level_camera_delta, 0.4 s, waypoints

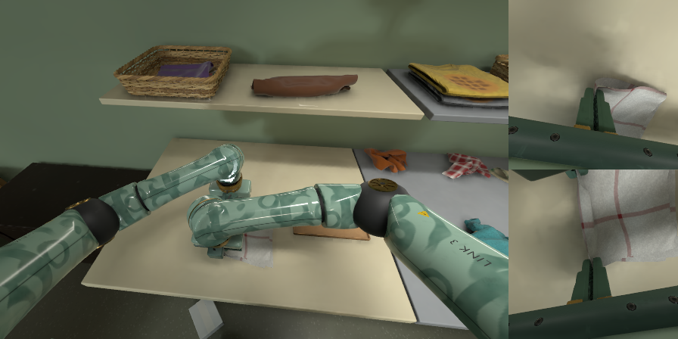R -83 533 227, -2 98 18, 100 4 -9, 3. L -65 538 350, 1 100 0, 99 -1 -10, 3. Base. Head 6 46. Camera 1406, 0 72 70, 100 0 0

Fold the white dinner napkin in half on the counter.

R517469494500500500497 L516470493500500500497 B500500500
